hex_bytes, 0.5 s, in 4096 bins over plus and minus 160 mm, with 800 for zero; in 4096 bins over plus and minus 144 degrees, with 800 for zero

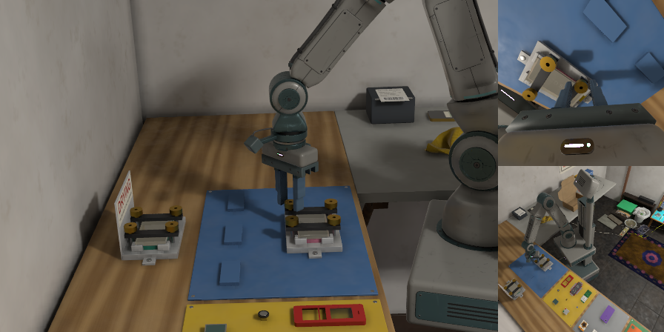R 54 624 1326, 0 100 0, -67 0 74, 34. Camera 1484, -2 38 92, 100 5 0

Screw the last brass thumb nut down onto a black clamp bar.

800802803804802483B10
